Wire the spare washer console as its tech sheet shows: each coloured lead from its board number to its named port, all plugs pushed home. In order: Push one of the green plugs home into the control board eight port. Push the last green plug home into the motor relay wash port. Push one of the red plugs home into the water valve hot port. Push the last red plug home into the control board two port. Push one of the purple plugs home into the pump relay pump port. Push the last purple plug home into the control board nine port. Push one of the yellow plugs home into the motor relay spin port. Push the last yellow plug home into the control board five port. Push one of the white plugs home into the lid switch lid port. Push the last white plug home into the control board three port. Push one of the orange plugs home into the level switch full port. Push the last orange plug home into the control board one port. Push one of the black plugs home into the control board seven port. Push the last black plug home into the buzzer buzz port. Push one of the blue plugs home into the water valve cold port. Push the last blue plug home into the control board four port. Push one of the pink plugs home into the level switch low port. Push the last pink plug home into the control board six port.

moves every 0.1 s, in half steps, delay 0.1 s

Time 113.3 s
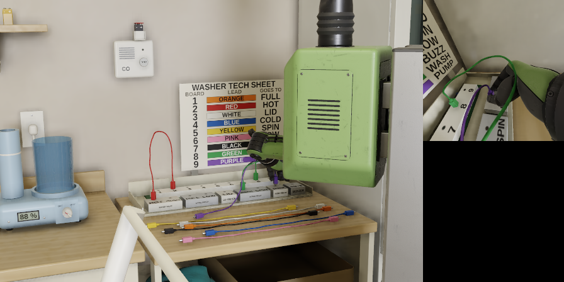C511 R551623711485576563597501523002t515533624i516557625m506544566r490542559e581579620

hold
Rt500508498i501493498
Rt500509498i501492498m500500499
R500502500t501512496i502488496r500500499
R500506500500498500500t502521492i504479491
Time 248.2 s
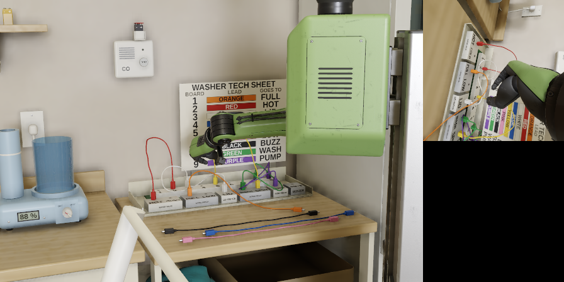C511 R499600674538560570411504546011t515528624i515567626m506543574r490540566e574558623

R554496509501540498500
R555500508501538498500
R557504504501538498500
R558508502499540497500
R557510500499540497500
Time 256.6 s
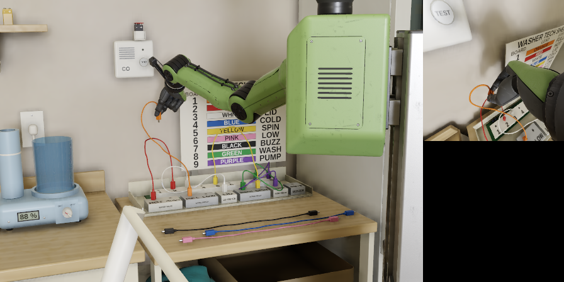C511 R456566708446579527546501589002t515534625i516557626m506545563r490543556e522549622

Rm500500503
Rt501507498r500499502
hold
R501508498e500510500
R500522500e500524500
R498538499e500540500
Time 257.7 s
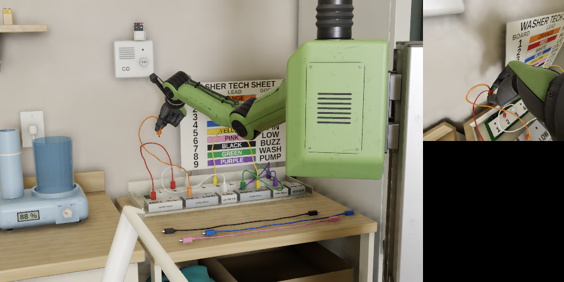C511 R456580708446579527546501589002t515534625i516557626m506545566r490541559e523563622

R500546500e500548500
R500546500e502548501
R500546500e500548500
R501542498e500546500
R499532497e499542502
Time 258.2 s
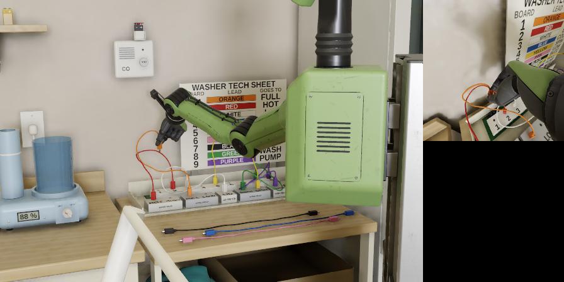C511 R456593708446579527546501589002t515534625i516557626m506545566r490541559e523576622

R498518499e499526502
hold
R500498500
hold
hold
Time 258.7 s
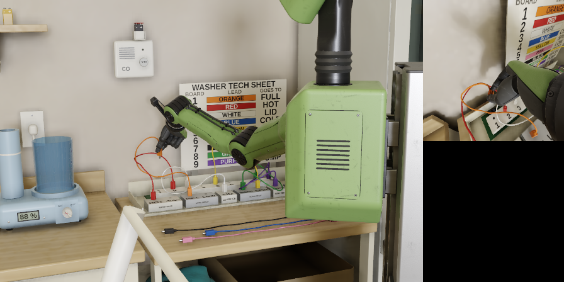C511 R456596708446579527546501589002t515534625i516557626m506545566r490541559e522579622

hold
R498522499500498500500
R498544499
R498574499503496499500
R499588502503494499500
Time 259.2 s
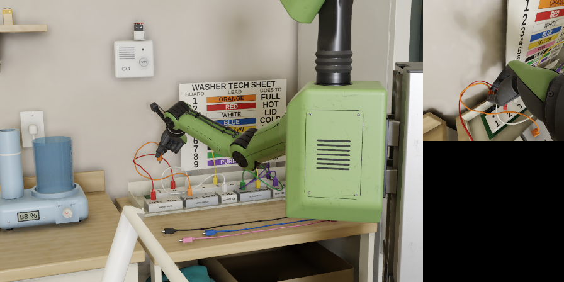C511 R455604708446579527545500590002t515534625i516557626m506545566r490541559e523582621

R500582500
R501558498499498502500
R502532496
R501512498
hold
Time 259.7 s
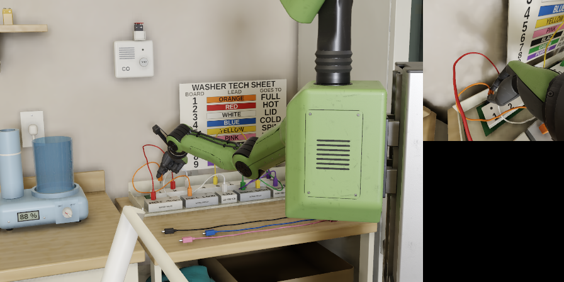C511 R456617708445579526543500591002t515534625i516557626m506545566r490541559e524586620

hold
hold
hold
hold
hold
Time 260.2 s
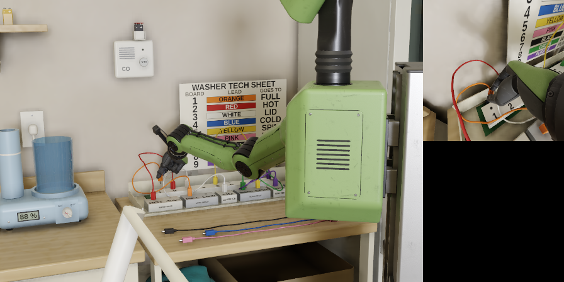C511 R456617708445579526543500591002t515534625i516557626m506545566r490541559e524586620

hold
R496508491501500503500
R494518483500500504500
R493524480
R494520485499498502500
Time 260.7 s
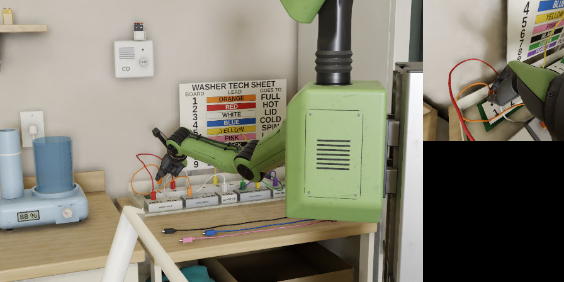C511 R455620705443578526543501590002t515534625i516557626m506545566r490541559e526588619

R495518493
R496514498t501508498i501493498
R498512499t500507498i500494498
R500512500t500508498i500493498
Rt500510497i501491497m500500499r500501499
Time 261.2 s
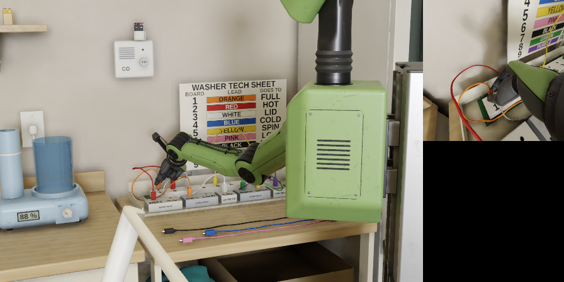C511 R454622704443578525542501591002t515534625i516558626m506545566r490541559e526590618

Rt501511497i502490497m500500498r500501498
Rt501512497i502489497m500500498
Rt501513496i502488496m500500498r500501498
hold
R497508501500498500500t502521493i503480492
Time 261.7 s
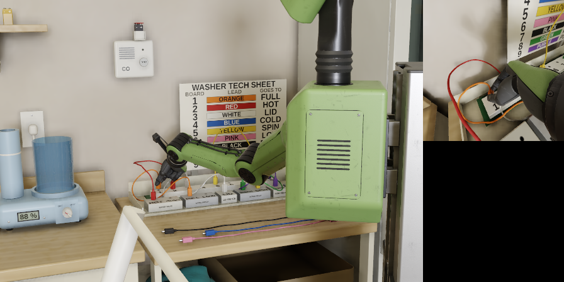C511 R454623704443578525542501591001t515535625i516557626m506545564r490543557e526590618

R496514500t504531486i506470484m500500501
R496518498t504535483i507466481m500501500
R496520498498498499500
R496520498t504535483
Ri507466481
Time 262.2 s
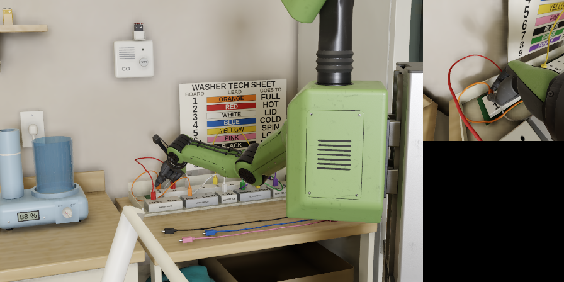C511 R454624704442578525540501592000t515536624i516557626m506545563r490543556e525590618

R498518499
hold
hold
R500520500
R501526498
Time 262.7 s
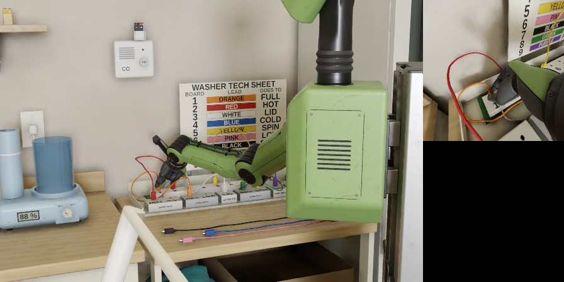C511 R454624704442578525540500592000t515536624i516557626m506545563r490543556e526590618

R501528498
R501528498
R496528500498498499500
R492528502
R495528502496498498500
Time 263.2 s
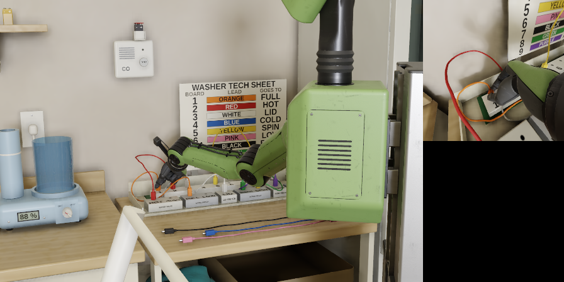C511 R454625704441577525539500592000t515536624i516557626m506545563r490543556e526590617

R498528499
hold
hold
hold
hold
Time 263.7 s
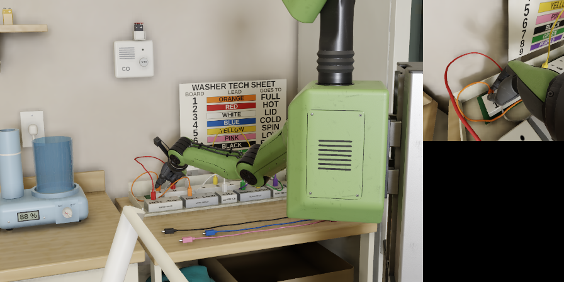C511 R454625704441577525539500592000t515536624i516557626m506545563r490543556e526591617

hold
R498526499495500497500
R497516501495502497500t503531486i506470485m500500501
R497508501t501515494i502486494m500498504r500498504
R497502501t500497499i500503499m500499506r500499506
R500494500498502499500t500492500i499509500m500499509r500498508
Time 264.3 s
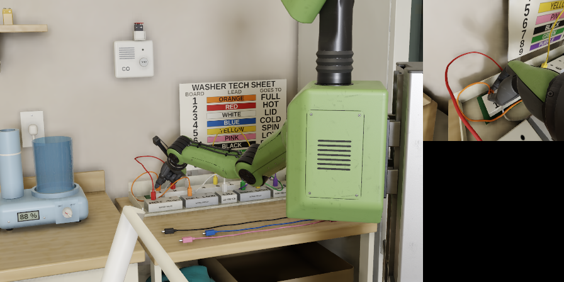C511 R454625704442578525540501592001t515535624i516558625m507543566r490542560e526590618

R517476494499510497500t500491500i499509500m500500508r500499506
R537454486497518496500i499508500m499500507
R556434476498524495500t500498500i499502500m499501505
R563426468499526493500m499501504
R564432462503520486500i500499500m500501502
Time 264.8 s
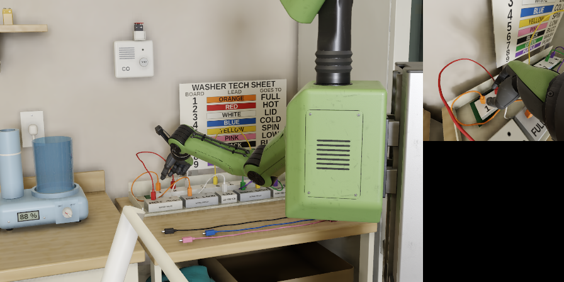C511 R464613700450580533554500584013t515527624i515567625m506544576r490541566e534591620

R561442460504510477500m500500499
R551458462506496469500i500499500
R541472468505488466500m500500498
R537482470504484463500
R536482472502484462500
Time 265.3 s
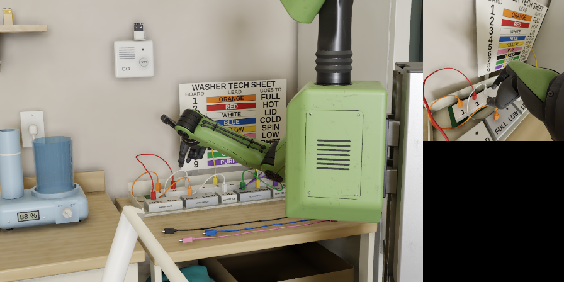C511 R478603691471588536550482585012t515528624i515566625m506544575r490541566e544589624

R534482471502484462500
R534482471503484465500
R535486469503484465500
R535488469504484463500
R535490469502484462500
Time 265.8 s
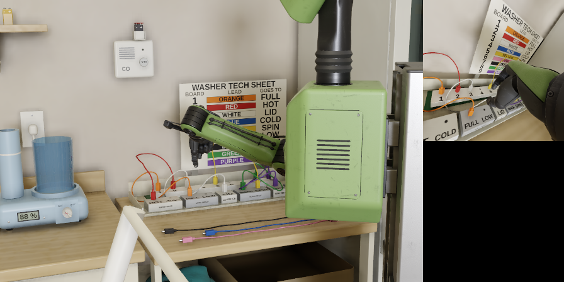C511 R488599683495593537529466590012t515528624i515566625m506544575r490541566e552587626

R533494468501484464500
R533500468501484464500
R533506468503484465500
R535510469501484464500
R533514468501484464500
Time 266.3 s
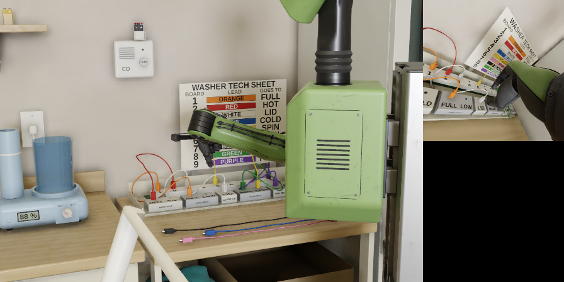C511 R498599675519589540503458591012t515528624i515566625m506544575r490541566e560584627

R533518468500484463500
R532524470499484465500
R535528474497486464500
R537534475497486464500
R537538475494486465500
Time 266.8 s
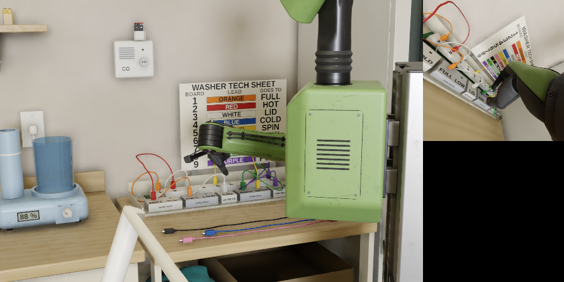C511 R508606668541580544477462590012t515528624i515566625m506544575r490541566e568582628

R539540476494486465500
R540544477492486464500
R542546477492486464500
R544546478490486465500
R544544478490488465500
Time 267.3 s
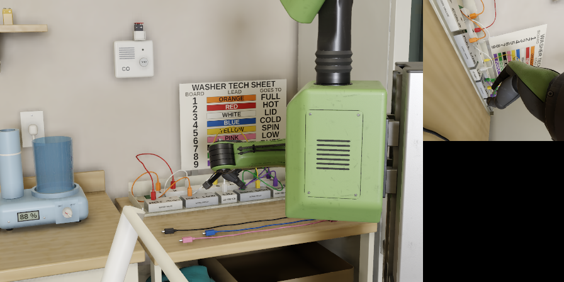C511 R519616662559567546456479587012t515528624i515566625m506544575r490541566e575581627

R547542476490486465500
R547540476491486467500
R538530480492488473500
R527520485493492480500
R515510490
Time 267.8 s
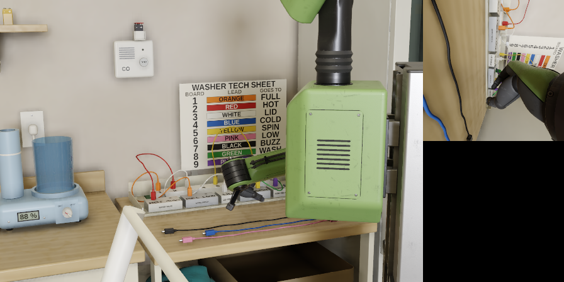C511 R530624657569553549443498582012t515528624i515566625m506544575r490541566e581579626

R505504496497500496500
hold
hold
B500500499
B500500489
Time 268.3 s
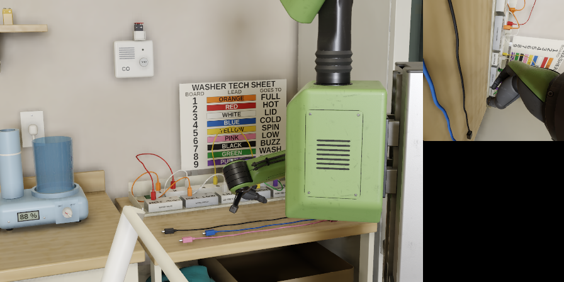C511 R531625657570552548443500582012t515528624i515566625m506544575r490541566e581580625

B500500472
R503500499 B500500453
R504500500 B500500441
R504500500500500500500 B500500436
B500500440
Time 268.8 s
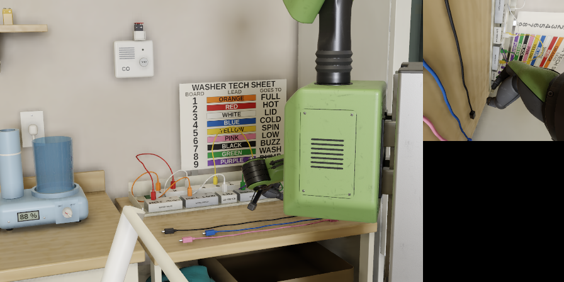C511 R556625660577552536458500591012t515528624i515566625m506544575r490541566e600580621

B500500451
R498498499 B500500468
hold
R496498501
hold
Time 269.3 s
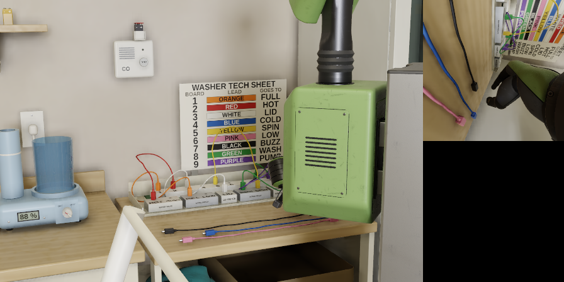C511 R572625660580552528467500594012t515528624i515566625m506544575r490541566e612580616

hold
hold
hold
R502516499499500504500
R504532499498500508500
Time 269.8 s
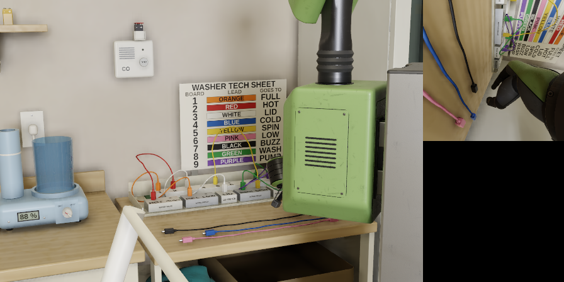C511 R571626660580553528467500594012t515528624i515566625m506544575r490541566e612580616

R504526499
R502510499
hold
hold
hold
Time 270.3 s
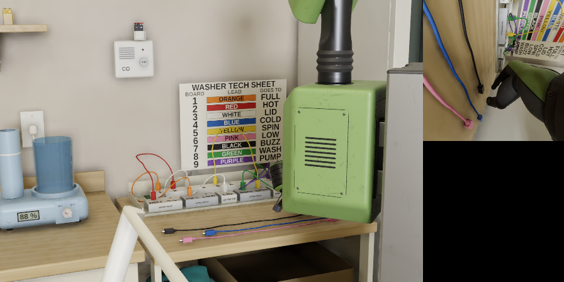C511 R572629660579555528467500594012t515528624i515566625m506544575r490541566e613581615

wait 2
R494510501499504506500
R488520499496504509500
R488526499495504511500
R492528498497502512500
R496522499498500508500
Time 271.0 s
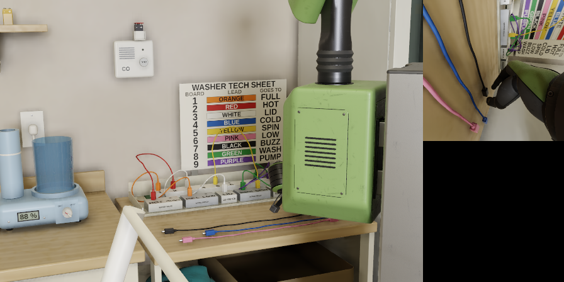C511 R570634660576561524469500595012t515528624i515566625m506544575r490541566e612585613

R499514498499498506500
R498506500
hold
hold
hold
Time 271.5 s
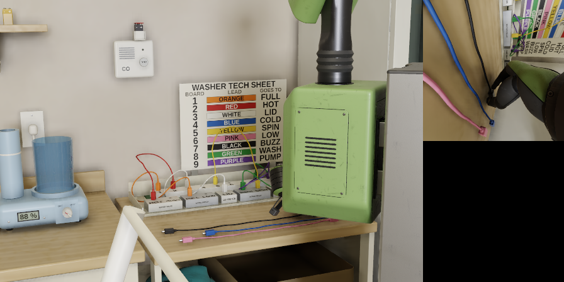C511 R569636659573564524469500595012t515528624i515566625m506544575r490541566e612586613

Rt501504500i501495500
hold
Ri501494500
Rt500503500i500493499
Rt500503500
Ri501494500
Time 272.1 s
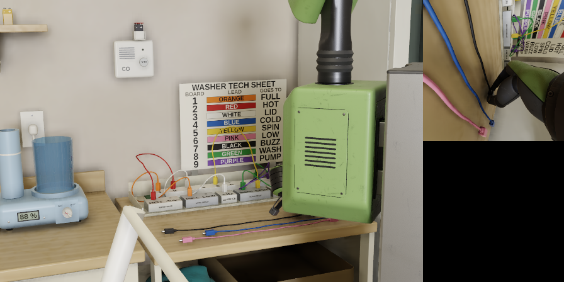C511 R569636659573564525468500595004t515532624i516559625m506544575r490541566e612586613

Rt500504500i501495500
Rt500501500i500498499
Rt501505498i501494497m500500498r500500499
Rt501509497i502490496m500500497r500500497
hold
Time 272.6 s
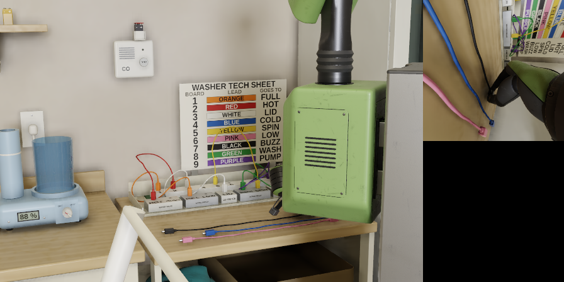C511 R569636659573564525468500595002t515534624i516558625m506544573r490541564e612586613

Rt501510497i502490496m500500497r500500497
Rt501509497m500500497r500500497
Rt501510497i502489496m500500497
Rm500500497r500500497
R500498498
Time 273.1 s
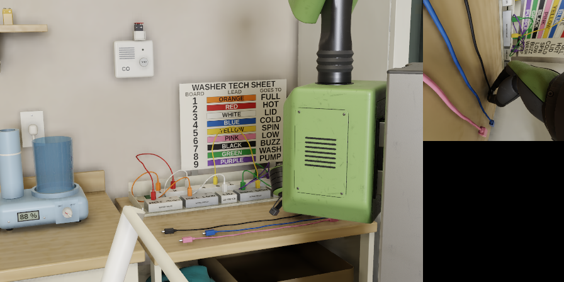C511 R569636659573563525469500595001t515534624i516558625m506544569r490541560e612586613

R500496498500500498500m500500497r500501497
R498478501503502497500t501508498i501491497m500500497
R492452508508502494500t500504499i500495499m500500497
R483432520513506497500t500503499i500496499r500501500
R470426538517514508500m501500500r500500501
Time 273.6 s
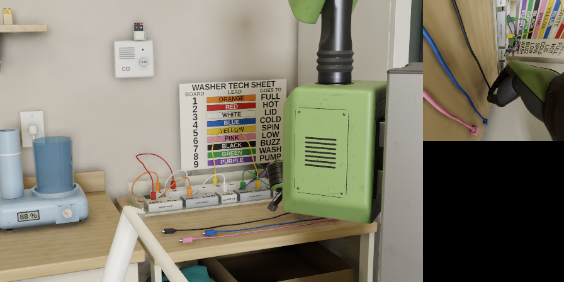C511 R568628661575560526470496595002t515534624i516558625m506544565r490542557e610583615

R463430549520518519500t501504499m500500501
R462434554520520526500r500500502
R464434555520518528500
R466434553519518530500t501505499m500500501
R469434552519516530500
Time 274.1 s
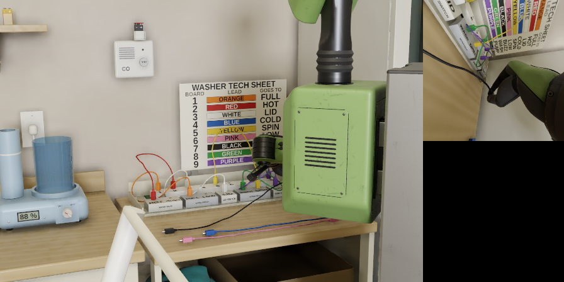C511 R558611675565572525490475596003t515533624i516558625m506544566r490542559e601583621

R471436552518516529500
R473440551517514531500
R475448550515514532500
R478456548515514532500
R480464549512514534500
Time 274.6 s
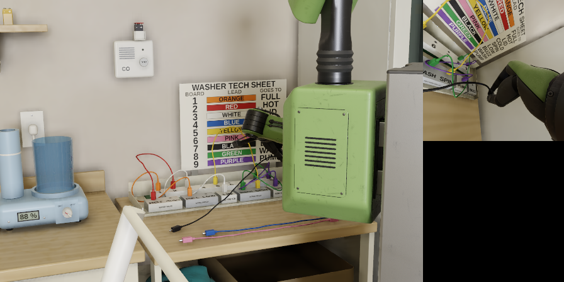C511 R550597688547584528512463592002t515533624i516558625m507544567r490542559e592582625

R482472547512514534500t501506498i501495498
R482480547510514533500t500505499i500496499
R480488547510514533500i501495499
R480494547510514535500t500504499i500496499
R480498547510514535500t501505498i501494498
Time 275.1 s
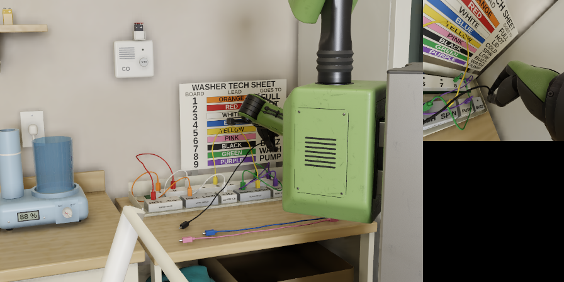C511 R544593701523592531536462585002t515533624i516558625m507544567r490542559e584582627

R480502547510514535500t501507498i501493498m500500499r500500499
R478504546510514535500t501508498m500500498r500500498
R479506544508514535500t501510497i501492497m500500497r500501497
R479508542508512535500t502510497i502491496
R479508542508512535500t502511497i502490496
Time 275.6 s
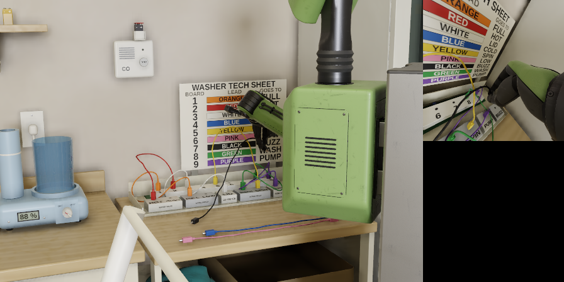C511 R538594713498593536557471577002t515534624i516557625m507545564r490543557e576583628

R477508542510514535500
R479506542510514535500t501509498i501492498m500501499
R480508540510514535500t501510497i501491497
R480508540508514535500t501508497i501491497
R480514540508512535500t501510497i501489496
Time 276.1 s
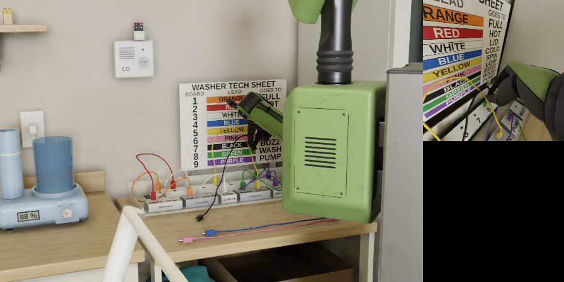C511 R531596724475586544573487567002t515534624i516558625m507545563r490543556e568582629

R478524538508512535500t501506498i501493498
R484550531507508529500t501508498i501492497
R491580518506502518500t501507499i501493498
R498592508502498507500t501506499i501494498m500499501
R502576500501496502500t501505499i501495499m500499502r500499501
